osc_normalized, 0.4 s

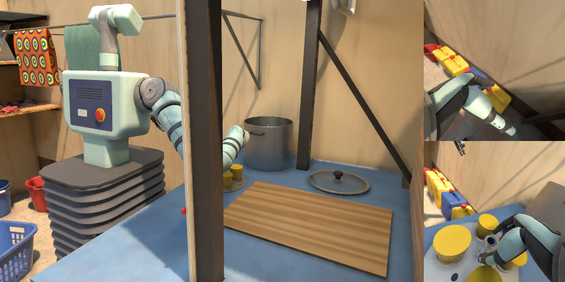R 305 -318 833, -10 33 -94, 92 38 4, 31, tips 13 9 105, 13 70 105, 5 37 62. L 435 80 929, 44 -57 -70, -47 -81 36, 81, tips 13 10 103, 18 -89 104, 3 -90 105. Base. Camera -728 -906 1298, 82 50 -29, 52 -86 -2

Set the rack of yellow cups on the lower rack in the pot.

[0.001, 0.001, -0.044, 0.000, 0.000, 0.000, 0.24, 0.000, 0.000, 0.000, 0.000, 0.000, 0.000, 0.000, 0.000, 0.000, 0.000, 0.000, 0.000, 0.000, 0.000, 0.000, -1.00, 0.000, 0.000, 0.000, 0.000, 0.000, 0.000, 0.000, 0.000, 0.000, 0.000, 0.000, 0.000]
